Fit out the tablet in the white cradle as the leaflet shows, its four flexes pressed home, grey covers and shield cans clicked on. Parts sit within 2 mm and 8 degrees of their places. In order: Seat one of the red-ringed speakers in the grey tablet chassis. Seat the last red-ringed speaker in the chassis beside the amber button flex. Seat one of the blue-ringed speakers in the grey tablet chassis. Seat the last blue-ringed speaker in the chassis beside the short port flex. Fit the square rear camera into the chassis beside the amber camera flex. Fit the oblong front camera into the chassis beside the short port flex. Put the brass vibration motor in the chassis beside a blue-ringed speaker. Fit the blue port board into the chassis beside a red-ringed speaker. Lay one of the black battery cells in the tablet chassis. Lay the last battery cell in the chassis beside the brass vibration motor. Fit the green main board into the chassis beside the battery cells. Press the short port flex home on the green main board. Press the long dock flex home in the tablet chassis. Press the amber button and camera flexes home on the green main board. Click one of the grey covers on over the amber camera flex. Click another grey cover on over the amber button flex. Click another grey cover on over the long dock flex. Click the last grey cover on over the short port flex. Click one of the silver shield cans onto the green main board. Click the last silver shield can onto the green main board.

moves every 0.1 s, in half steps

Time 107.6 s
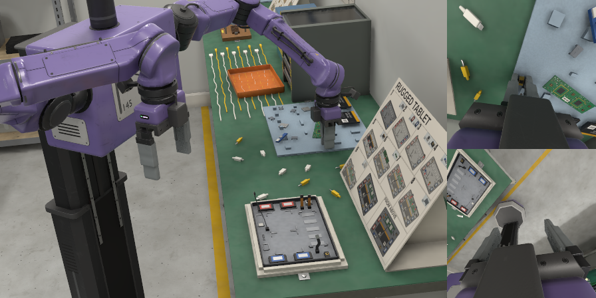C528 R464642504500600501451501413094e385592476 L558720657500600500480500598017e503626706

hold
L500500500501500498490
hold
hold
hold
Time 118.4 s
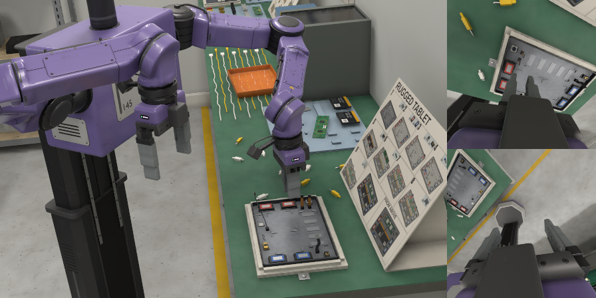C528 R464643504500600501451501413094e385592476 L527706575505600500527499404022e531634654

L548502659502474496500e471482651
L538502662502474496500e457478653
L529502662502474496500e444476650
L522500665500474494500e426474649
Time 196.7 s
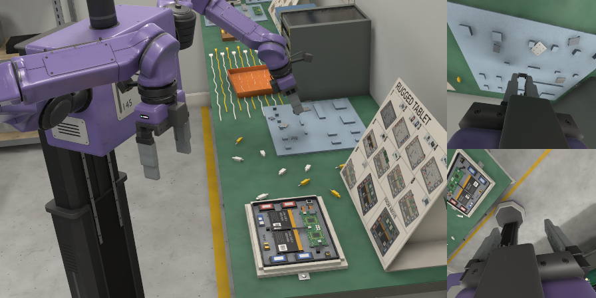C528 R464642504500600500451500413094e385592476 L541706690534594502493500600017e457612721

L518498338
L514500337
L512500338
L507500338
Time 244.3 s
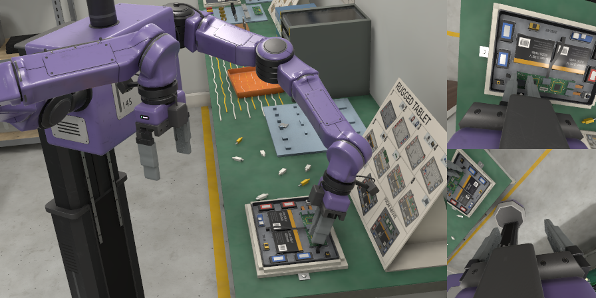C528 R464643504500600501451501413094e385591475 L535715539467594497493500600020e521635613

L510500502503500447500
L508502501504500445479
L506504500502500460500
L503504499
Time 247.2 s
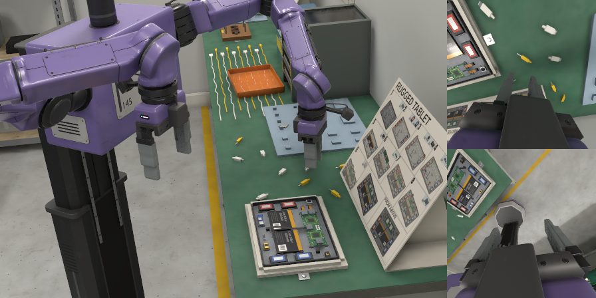C528 R464643504500600501451501413094e385591475 L543705610501600499542500591034e523613684

L509502669502536501500
L509502669502536501500
L510504667502534501500
L510504667502534501500e364572597
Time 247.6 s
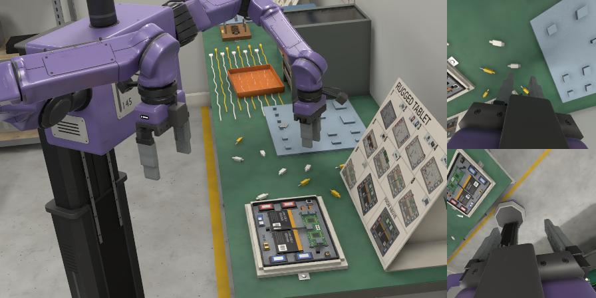C528 R464643504500600501451501413094e385591475 L544705638501600499559500580034e504620706

L508504666504534502500
L509502671504534502500
L510502673504534502500
L511502674502536501500
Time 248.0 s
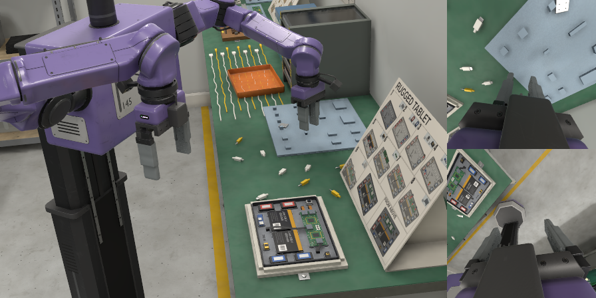C528 R464642504500600501451501413094e385591475 L546705664500600499574500568034e483630717

L511502674502536501500
L511500674502536501500
L511500674502534501500
L511502674503534499500
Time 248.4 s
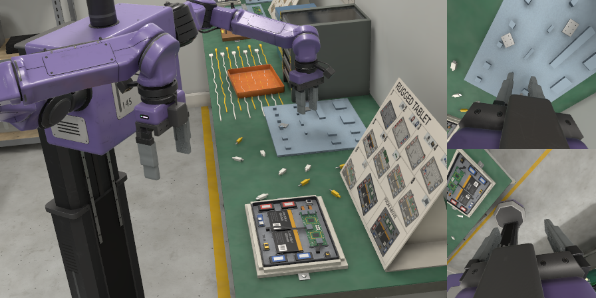C528 R464642504500600501451501413094e385591475 L547706688500600499584501554034e471631719

L512504672503534499500
L511512654503532499500
L509518629502526501500
L506526589502518501500
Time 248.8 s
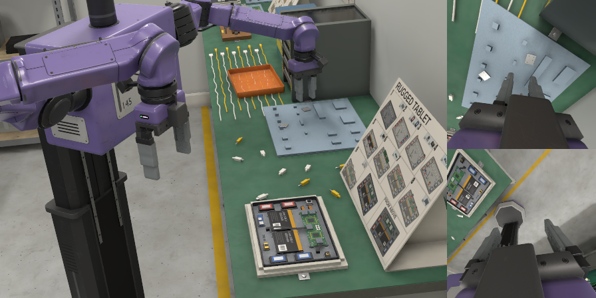C528 R464642504500600501451501413094e385591475 L549707717500600499594500535034e468630720

L503528555502510501500
L501522529503506499500
hold
L500506504
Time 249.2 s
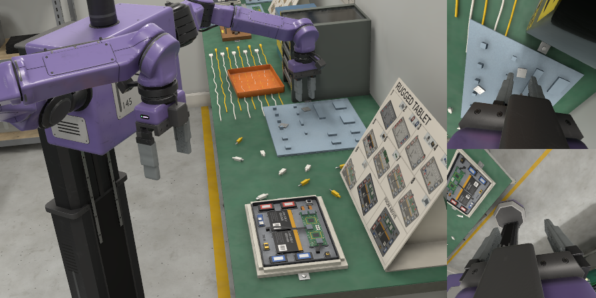C528 R464642504500600501451501413094e385591475 L550711724500600500595500531034e470631720

hold
hold
hold
hold
L500514500500500500496
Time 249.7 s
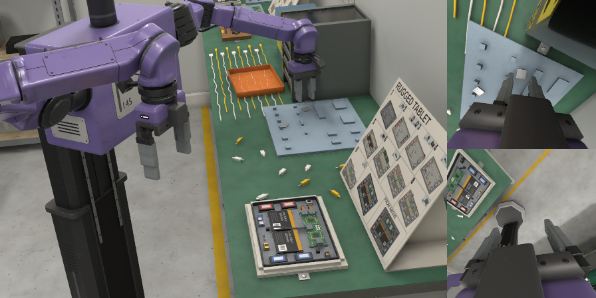C528 R464642504500600501451500413094e385591475 L550711724500600500595500531034e470631720

L499530502
L499540502
L499542502
L499534502
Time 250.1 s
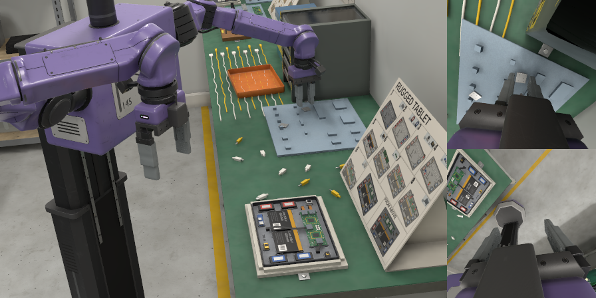C528 R464642504500600501451501413094e385591475 L550716725500600500595500531030e471632719

L500526500
hold
hold
L500502500
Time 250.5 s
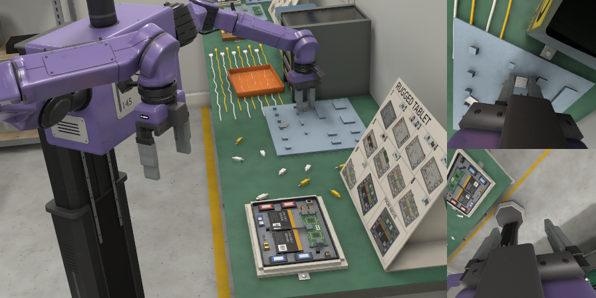C528 R464642504500600501451501413094e385591475 L550720725500600500595500531030e472633719

hold
L500500500500500500489
hold
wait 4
L500482504
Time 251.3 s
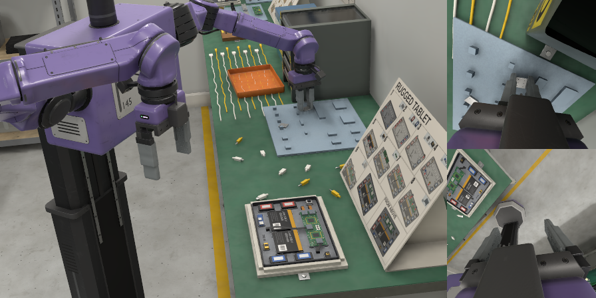C528 R464642504500600501451500413094e385591475 L550720725500600500595500531023e472633719

L499460502
L497436475500502500500
L492422440
L490430396500504500500
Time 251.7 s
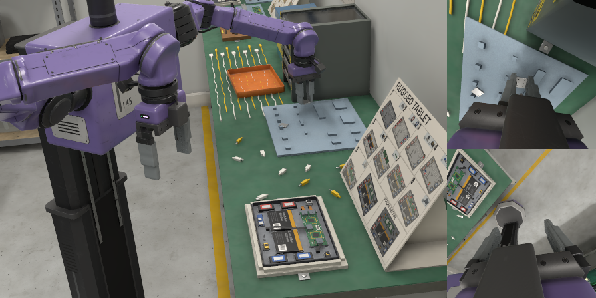C528 R464642504500600500451500413094e385591475 L549712722501600500595499530023e469631720

L486450362499506502500
L484474341499508502500
L485490335499508502500
L483498334499508502500
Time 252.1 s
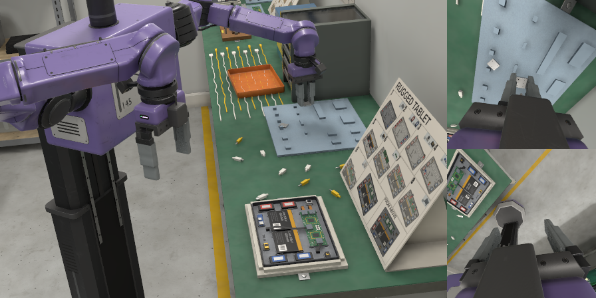C528 R464643504500600500451500413094e385591475 L548706698500600501596500526023e469629720

L483500334
L481500334498506499500
L481500334498506499500
L481500334498508499500
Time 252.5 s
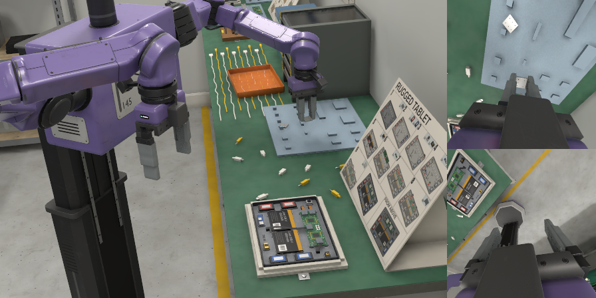C528 R464642504500600500451500413094e385591475 L545706671500600501597500523023e479629718

L483500334497508501500
L483500334497508501500
L482500336498506499500
L482500336498506499500
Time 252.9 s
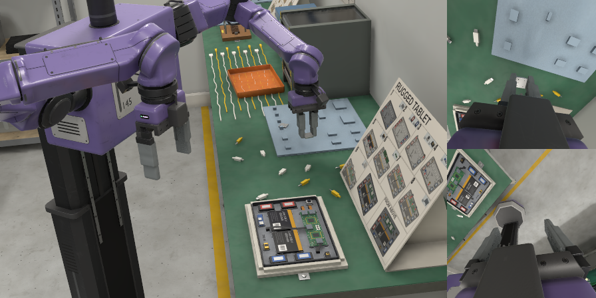C528 R464642504500600500451500413094e385591475 L543706645500600501598500519023e498623710

L482500336498506499500
L482500336499508502500
L483500334497508501500e605470364
L481500334497508501500e589482360
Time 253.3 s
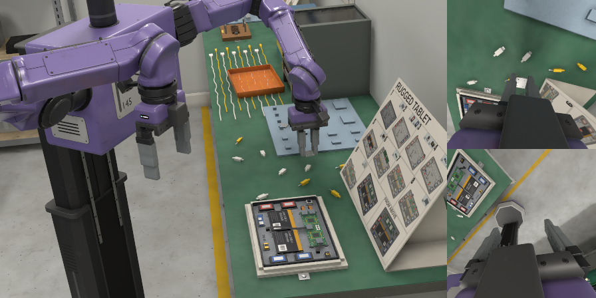C528 R464642504500600500451500413094e385591475 L541706622500600501599500516023e518616691

L482500332498506499500e574494355
L480500331498506499500
L480500331498506499500
L481504329498508499500
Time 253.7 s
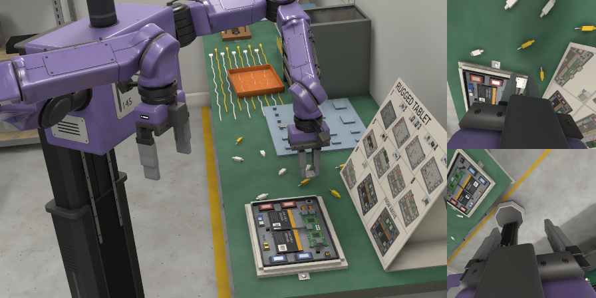C528 R464643504500600500451500413094e385591475 L538706595500600501599500512023e530615666

L481512334497508501500
L484530357
L488546389497504501500
L493550430
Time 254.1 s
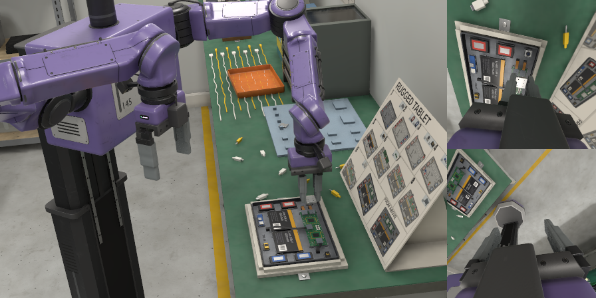C528 R464643504500600500451500413094e385591475 L536710567499600501600501508023e532619643

L497546462
L498530484
L500518494
L501508498
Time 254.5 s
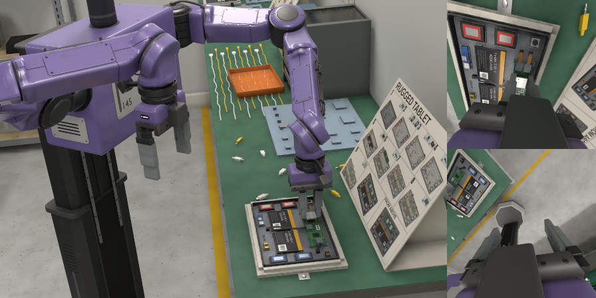C528 R464642504500600500451500413094e385591475 L535716563499600500600501507023e531623637

hold
hold
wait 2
L500502500
L500504500
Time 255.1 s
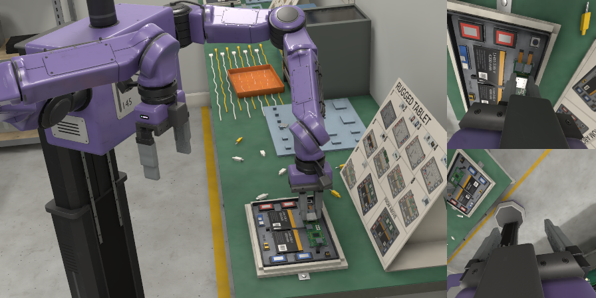C528 R464643504500600501451501413094e385591475 L535716562499600500600501507023e531623637

L500508500
L499510502
L499510502
L499508502
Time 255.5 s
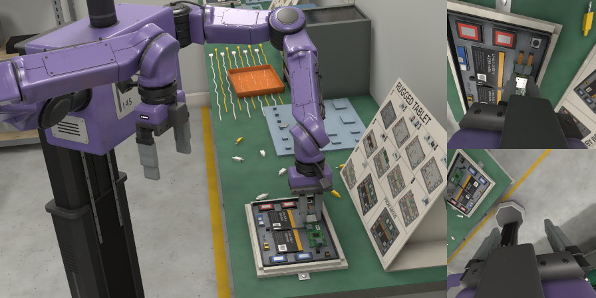C528 R464643504500600501451501413094e385591475 L535718563499600500600501507023e531624637

hold
hold
L500502500
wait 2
L500502500501500498510
L500500500501500498503
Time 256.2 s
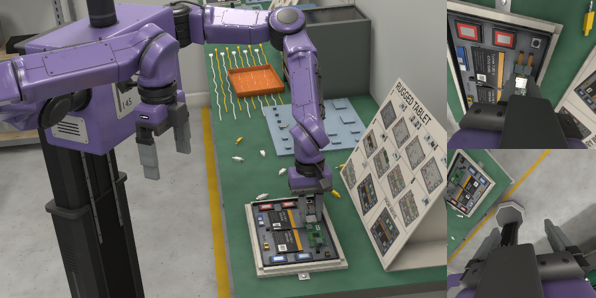C528 R464643504500600501451501413094e385591475 L535718563500600500600500507033e531624637

L500496500
L500486500
L501484498
L501484492
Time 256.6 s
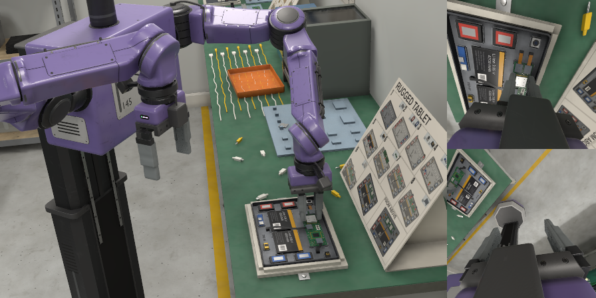C528 R464643504500600501451501413094e385591475 L535717563500600500600500507026e531623637

L500490489500500500474
L499498491
L500504496
L500510500
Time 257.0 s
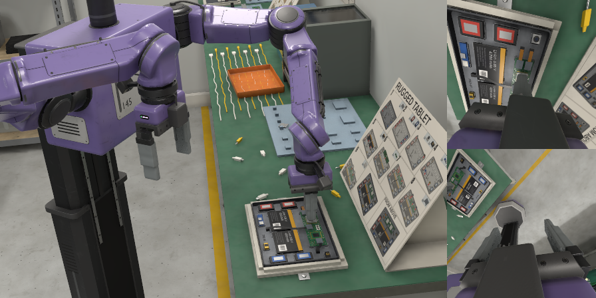C528 R464643504500600501451501413094e385591475 L535716561500600500600500507000e531623636

L502516501
L502520501
L500518500
hold
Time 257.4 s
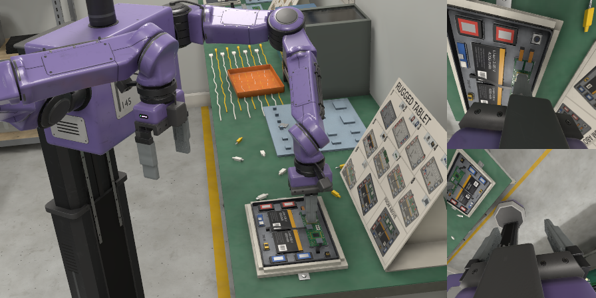C528 R464642504500600500451500413094e385591475 L535717561501600500600499507000e531624635

hold
hold
hold
hold
L500506500
